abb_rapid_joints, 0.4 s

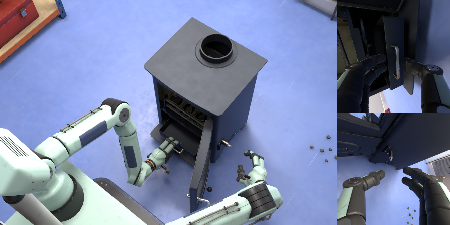R joints 25 71 -8 84 72 53 -132, 700 -244 266, 50 66 -56, 78 -8 62, 45, tips 0 -34 177, 15 33 178, -15 33 178. L joints 8 104 0 95 33 -102 10, 612 98 127, 90 0 -44, -44 0 -90, 40, tips 0 32 177, 15 -31 178, -15 -31 178. Torso joints 108. Camera -24 -517 2017, 35 35 -87, 63 -77 -5
T_ROB_R: MoveAbsJ [24.6,71.0,-8.3,84.2,71.9,52.9,-132.1], vmax, fine, tool0;
T_ROB_R: g_MoveTo 44.6;
T_ROB_R: Set_thumb [0.0,-34.2,176.7];
T_ROB_R: Set_index [15.2,33.0,178.0];
T_ROB_R: Set_middle [-15.2,33.0,177.9];
T_ROB_L: MoveAbsJ [8.2,103.9,0.3,94.9,32.7,-101.8,9.9], vmax, fine, tool0;
T_ROB_L: g_MoveTo 39.6;
T_ROB_L: Set_thumb [0.0,31.6,176.9];
T_ROB_L: Set_index [15.2,-30.5,178.0];
T_ROB_L: Set_middle [-15.2,-30.6,178.1];
Set_torso [107.7];

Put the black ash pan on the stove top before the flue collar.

T_ROB_R: Set_index [15.2,33.1,177.9];
T_ROB_R: Set_middle [-15.2,33.1,177.8];
T_ROB_L: MoveAbsJ [3.8,97.9,-0.8,96.6,32.8,-83.3,3.2], vmax, fine, tool0;
T_ROB_L: g_MoveTo 39.8;
T_ROB_L: Set_thumb [0.0,31.7,176.9];
T_ROB_L: Set_index [15.2,-30.7,178.0];
T_ROB_L: Set_middle [-15.2,-30.8,178.0];
